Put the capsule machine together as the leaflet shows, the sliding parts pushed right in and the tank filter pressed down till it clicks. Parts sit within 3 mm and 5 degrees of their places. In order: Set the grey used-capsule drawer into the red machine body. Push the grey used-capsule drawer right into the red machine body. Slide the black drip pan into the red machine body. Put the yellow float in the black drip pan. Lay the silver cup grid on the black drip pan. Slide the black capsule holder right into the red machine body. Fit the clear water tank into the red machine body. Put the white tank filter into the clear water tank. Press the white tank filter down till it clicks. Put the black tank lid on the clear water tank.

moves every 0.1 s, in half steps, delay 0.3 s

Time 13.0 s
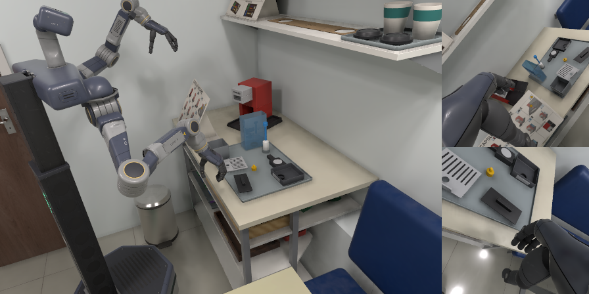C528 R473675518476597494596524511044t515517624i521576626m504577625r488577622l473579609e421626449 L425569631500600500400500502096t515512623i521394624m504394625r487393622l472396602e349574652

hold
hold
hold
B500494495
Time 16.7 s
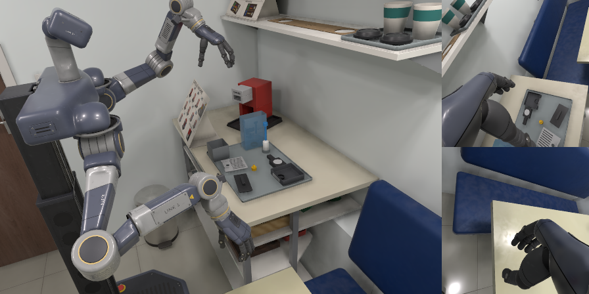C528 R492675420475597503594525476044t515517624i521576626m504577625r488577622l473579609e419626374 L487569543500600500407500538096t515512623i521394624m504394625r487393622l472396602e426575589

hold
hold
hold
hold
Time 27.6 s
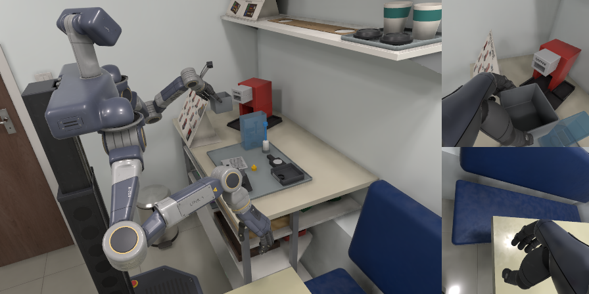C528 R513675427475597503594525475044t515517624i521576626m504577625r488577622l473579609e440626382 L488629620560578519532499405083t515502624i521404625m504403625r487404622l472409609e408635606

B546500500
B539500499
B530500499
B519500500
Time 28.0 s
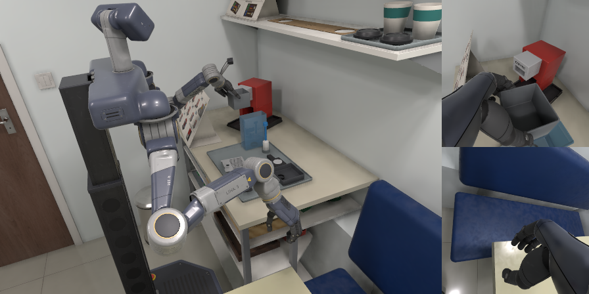C528 R534675435475597503594525475044t515517624i521576626m504577625r488577622l473579609e460626390 L510629629559578519532499405083t515502624i521404625m504403625r487404622l472409609e428635614

B508500500
L492496498502500499500
hold
hold
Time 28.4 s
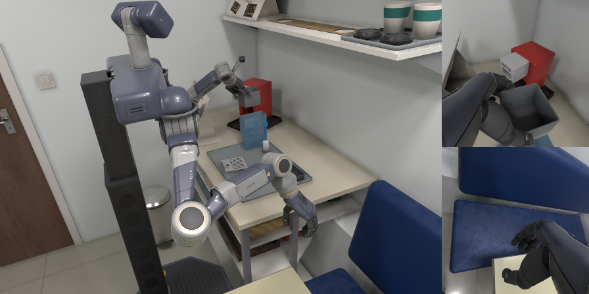C528 R543675438475597503594525475044t515517624i521576626m504577625r488577622l473579609e468626393 L519629632559578519532499405083t515502624i521404625m504403625r487404622l472409609e436635617

hold
hold
hold
hold
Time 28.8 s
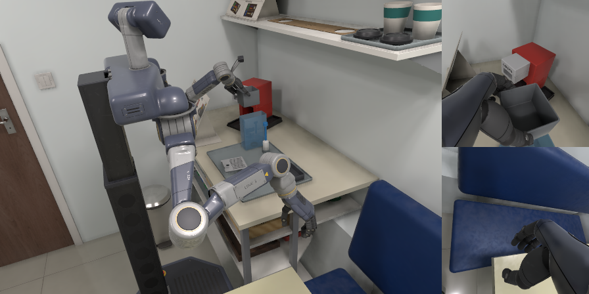C528 R542675438475597503594524475044t515517624i521576626m504577625r488577622l473579609e469626393 L518629631560578520532500405083t515502624i521404625m504403625r487404622l472409609e437635617

hold
hold
hold
Le511518483
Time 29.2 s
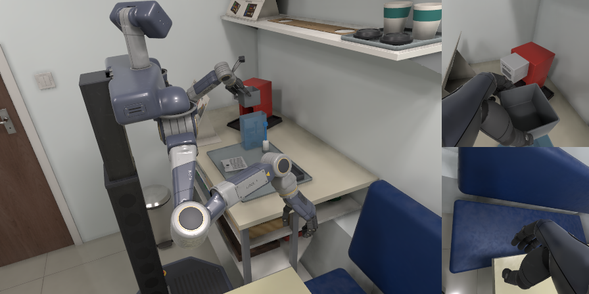C528 R542675438475597503594525475044t515517624i521576626m504577625r488577622l473579609e469626393 L518629631560578520532500405083t515502624i521404625m504403625r487404622l472409609e437635617

Le520538465
Lt499468499i500519501m501509500e523542456
Le524540453
Le526536452
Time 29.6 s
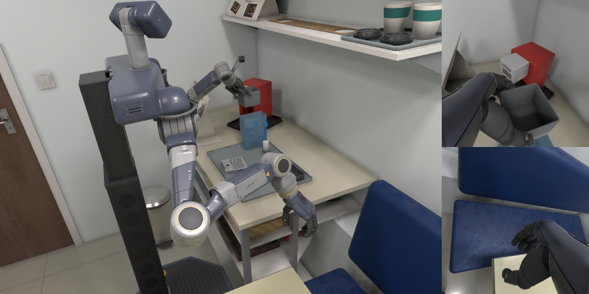C528 R542675438475597503594525475044t515517624i521576626m504577625r488577622l473579609e469626393 L518629632560578520531500405083t515502624i521404625m504403625r487404622l472409609e438637615

Le525532455
Le518520469
hold
hold
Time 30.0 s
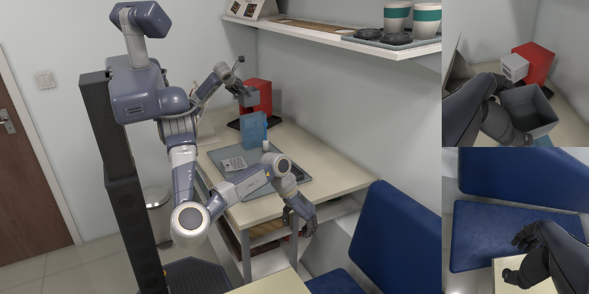C528 R542675438475597503594525475044t515517624i521576626m504577625r488577622l473579609e469626393 L518629631559578520531500405083t514502624i521404625m504403625r487403622l472409609e444647603

hold
L489506517500496500500
L479518533500492500500
L472540545502488499500
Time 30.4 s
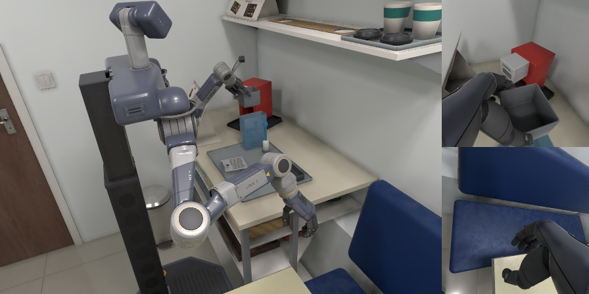C528 R542675438475597503594525475044t515517624i521576626m504577625r488577622l473579609e469626393 L518629631559578520532500405083t514502624i521404625m504403625r487403622l472409609e445648601

L467556551502486499500
L461566550500482500500t501468499r500505501
L459570546500478500500
L458572545502478499500e462524465
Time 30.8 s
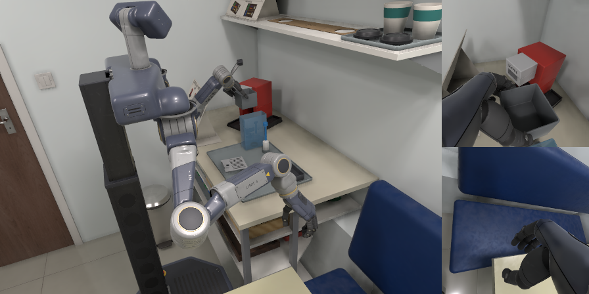C528 R542675438475597503594525475044t515517624i521576626m504577625r488577622l473579609e469626393 L513637641558578525539501408083t514502624i521404625m504403625r487403622l472409609e438653598

L459572546502478499500
L464570550500480500500
L473568556500484500500
L482564560500488500500
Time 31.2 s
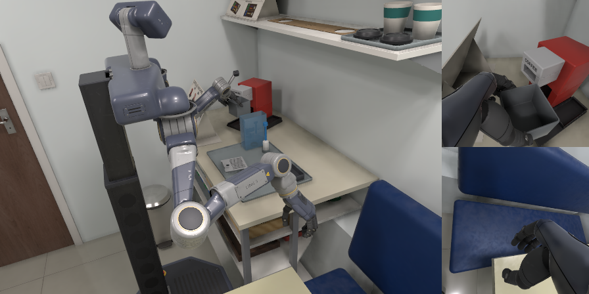C528 R542675438475597503594525475044t515517624i521576626m504577625r488577622l473579609e469626393 L504653652553578534554501416083t514502624i521404625m504403625r487403622l472409609e430659590

L493560562500490500500
L505556566502492499500t502469499r500505500
L515554567e512482533
L523544559500496500500
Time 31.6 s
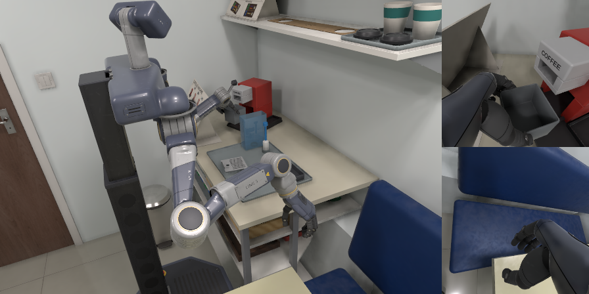C528 R542675438475597503594525475044t515517624i521576626m504577625r488577622l473579609e469626393 L500668665549578539562501421083t514502624i521404625m504403625r487403622l472409609e429660588

L526532550
L526520536
L520510523502498499500
L511502509
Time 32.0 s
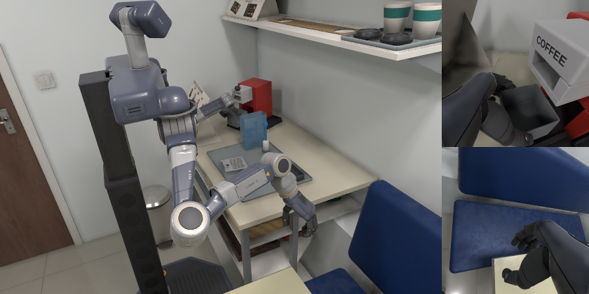C528 R542675438475597503594524475044t515517624i521576626m504577625r488577622l473579609e469626393 L505679679548578541564501424083t515502624i521404625m504403625r487403621l472409609e433655595

L504498502
hold
hold
hold
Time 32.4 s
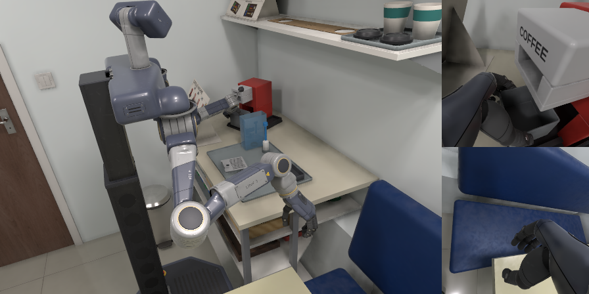C528 R542675438475597503594525475044t515517624i521576626m504577625r488577622l473579609e469626393 L508681682547578542565501424083t515502624i521404625m504403625r487404621l472409609e435654598

L500498500
L501500502
L504502502
L505502504
L503500505
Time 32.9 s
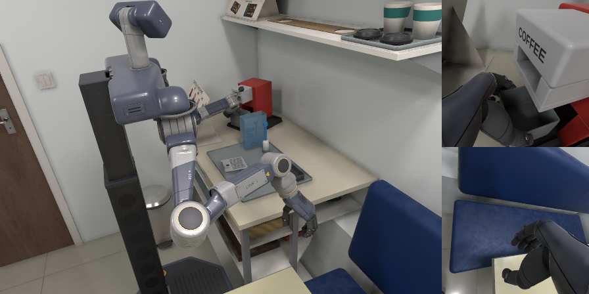C528 R542675438475597503594525475044t515517624i521576626m504577625r488577622l473579609e469626393 L508681682547577542565501424083t515502624i521404625m504403625r487404621l472409609e436653598

L502502503
L502502503
L503500505
L503500505
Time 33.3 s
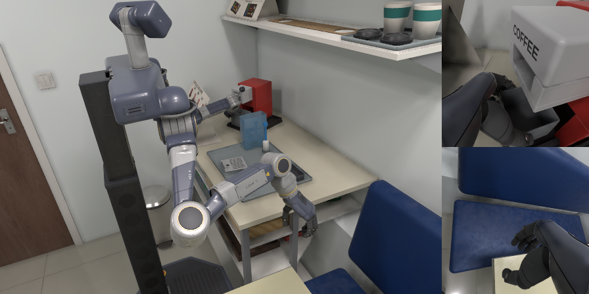C528 R542675438475597503594525475044t515517624i521576626m504577625r488577622l473579609e469626393 L510682683547578542565501424083t515502624i521404625m504403625r487404621l472409609e437652599

L506500506
L506498506
L506498506
L506498506
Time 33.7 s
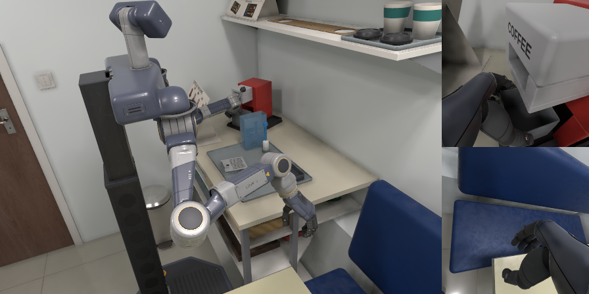C528 R542675438475597503594525475044t515517624i521576626m504577625r488577622l473579609e469626393 L511682684547577542565501424083t515502624i521404625m504403625r487404621l472409609e438651600

L506498506m500509500r501506501
L504500507
L503500505
hold
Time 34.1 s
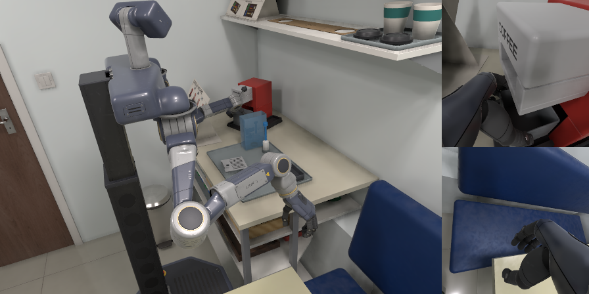C528 R542675438475597503594525475044t515517624i521576626m504577625r488577622l473579609e469626393 L513682686547577542565501424083t515502624i521404625m504403625r487404621l472409609e440650601

L500498500
hold
hold
Lt500476500i500514501m500507500r500504500
Lt500492501i500505501m500502500r500501500l500499500
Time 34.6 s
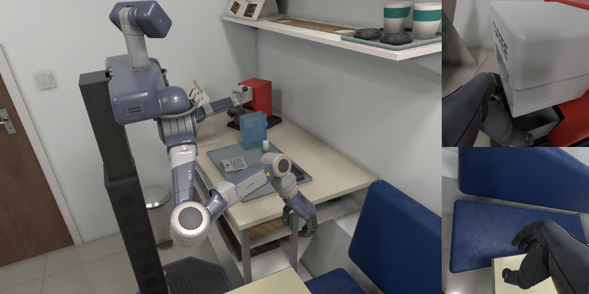C528 R542675438475597503594525475044t515517624i521576626m504577625r488577622l473579609e469626393 L513682687547578542565501424083t515502624i521404625m504403625r488404622l472409609e441649602

Lt500501500i500499500m500499500r500499500
Lt500502500i500498500m500498500r500498500l500498499
Lt500502500i500497500m500497500r500497500l500497499
Lt500503500i500499501m500495500r500495500l500496498
Lt500508499i500496500m500492500r500494500l500489494
Li500494499m500494500r500494500l500490495
Lt500504499r500496500
hold
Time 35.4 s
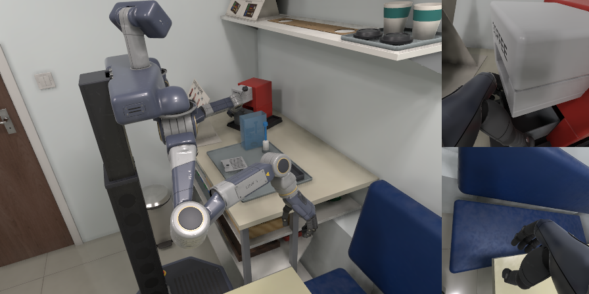C528 R542675438475597503594525475044t515517624i521576626m504577625r488577622l473579609e469626393 L514682687548577542565501424093t515507624i521400626m504398625r488399622l472406607e441649602

L496498498r500499500
L483498485
L466500470500502500500
L460502462
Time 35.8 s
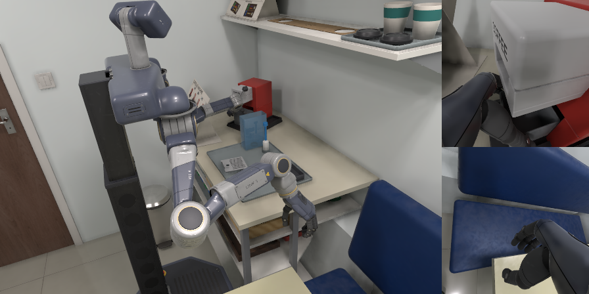C528 R542675438475597503594525475044t515517624i521576626m504577625r488577622l473579609e469626393 L513682687548577542565501424096t515513623i521395625m504394625r487394622l472396602e441649602

L465502461499504498500e460528469
L481506464501512497500
L496514469503518498500
L507516471502522496500
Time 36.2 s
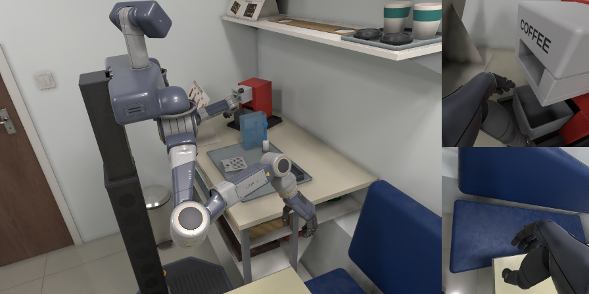C528 R542675438475597503594525475044t515517624i521576626m504577625r488577622l473579609e469626393 L507682680548577541564501423096t515513623i521395625m504394625r487393622l472395602e435654597

L509516470501522497500
L509514470502522496500
L509516470502522496500
L512514478501520497500
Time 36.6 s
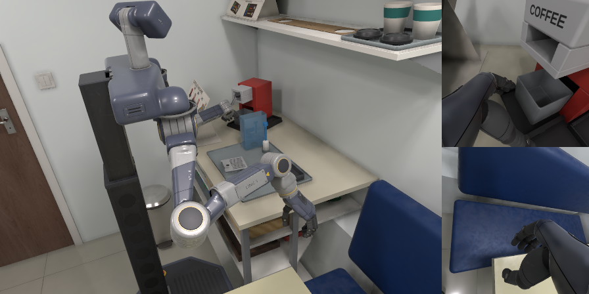C528 R542675438475597503594525475044t515517624i521576626m504577625r488577622l473579609e469626393 L507686672556576534551501414096t515513623i521395625m504394625r487393622l472395602e428660588

L517510489501516497500
L523506509
L531502525500502500500
L536498533
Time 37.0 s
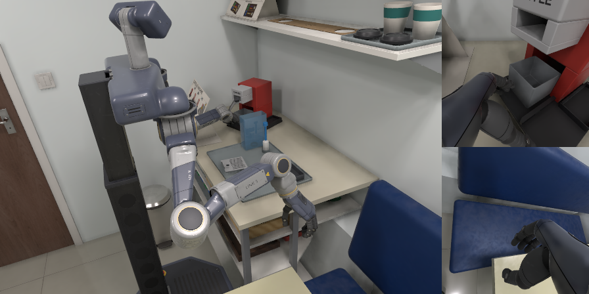C528 R542675438475597503594525475044t515517624i521576626m504577625r488577622l473579609e469626393 L511689667562574526538501407096t515513623i521395625m504394625r487393622l472395602e425662584

L536498533e526474547
L535498532
L533498531
L527498526
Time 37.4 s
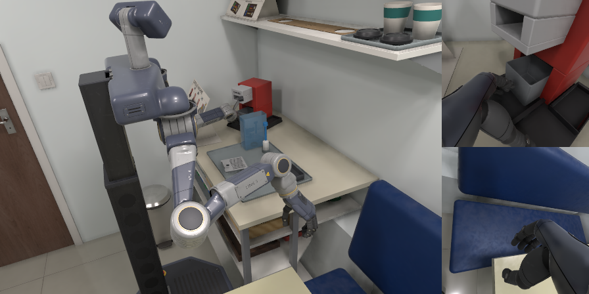C528 R542675438475597503594525475044t515517624i521576626m504577625r488577622l473579609e469626393 L518689672562574525537501407096t515513623i521395625m504394625r487393622l472395602e429659590

L518498517
L508498509
hold
hold
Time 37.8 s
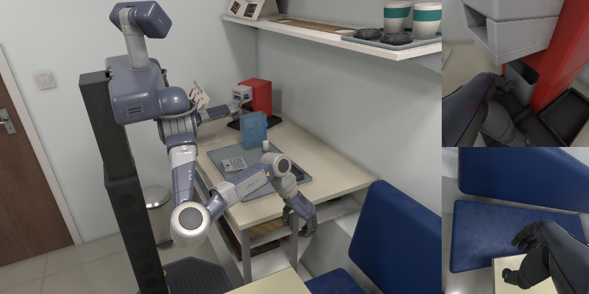C528 R542675438475597503594525475044t515517624i521576626m504577625r488577622l473579609e469626393 L525689679562574525537501407096t515513623i521395625m504394625r487393622l472395602e436653599

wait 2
L500498500
L502498503
L504498507
L504498507
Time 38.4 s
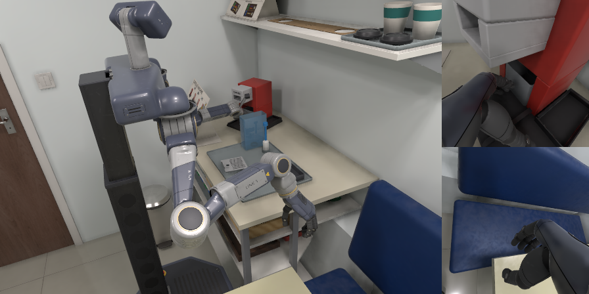C528 R542675438475597503594525475044t515517624i521576626m504577625r488577622l473579609e469626393 L525689679562574525537501407096t515513623i521395625m504394625r487393622l472395602e437652600

L503500505502500499500
L506500506
L507500507i502497499
L498500501500500500500i503497499
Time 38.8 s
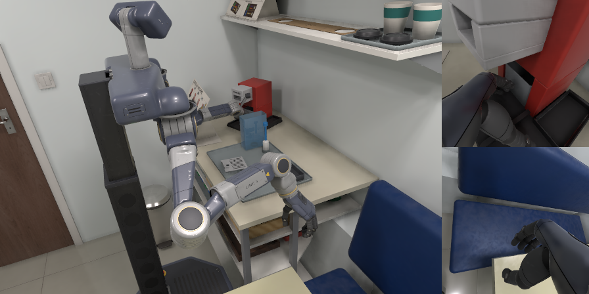C528 R542675438475597503594525475044t515517624i521576626m504577625r488577622l473579609e469626393 L526689681562574525537501407096t515513623i520396625m504394625r487393622l472395602e438651600

L497502499500502500500i504496499
Li504496499
hold
Li504496498
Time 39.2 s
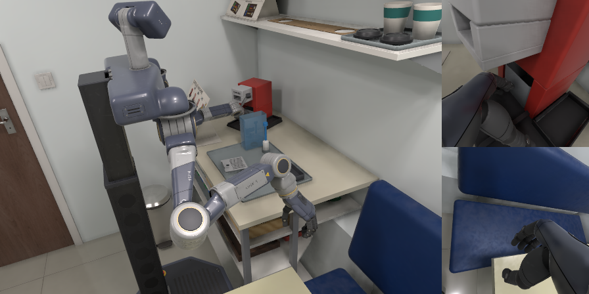C528 R542675438475597503594525475044t515517624i521576626m504577625r488577622l473579609e469626393 L527689681562574527538502408096t515513623i519396625m504394625r487393622l472395602e438651600

hold
Li504496498
Li504495498
hold
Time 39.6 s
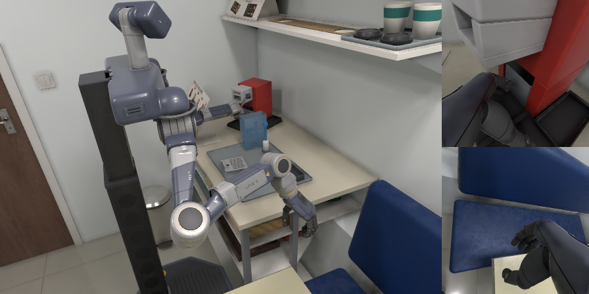C528 R542675438475597503594525475044t515517624i521576626m504577625r488577622l473579609e469626393 L526689681562574526538501407096t515513623i520396625m504394625r487393622l472395602e438651600

Li504494498
Li505493497
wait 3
Li504493497
hold
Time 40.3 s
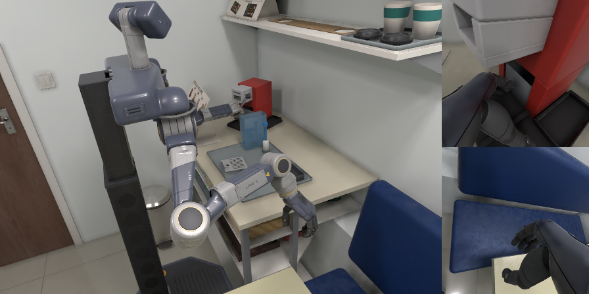C528 R542675438475597503594525475044t515517624i521576626m504577625r488577622l473579609e469626393 L526689681562574526538501408096t515513623i521395625m504394625r487393622l472395602e438652600

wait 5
Li504492497
hold
hold
hold
Li504497498
L499498498500504500500
L487498487i504498499
L472498475500504500500
